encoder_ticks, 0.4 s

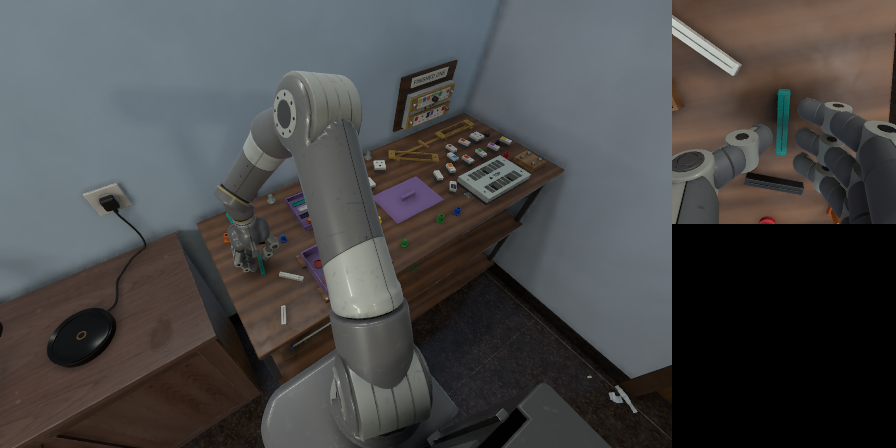R joints 19 44 27 107 -42 43 -60, 586 22 48, 0 0 -100, 23 97 0, 21, tips 0 -23 176, 30 21 178, 0 21 178, -30 21 178. Torso joints 818. Base. Camera 4 114 843, 54 -36 -76, -55 -83 0
2263,2545,2352,3264,1565,2534,1360,21,0,-23,176,30,21,178,0,21,178,-30,21,178,818,0,0,2048

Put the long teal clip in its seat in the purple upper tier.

2249,2576,2333,3257,1555,2506,1382,21,0,-23,176,30,21,178,0,21,178,-30,21,178,818,0,0,2048
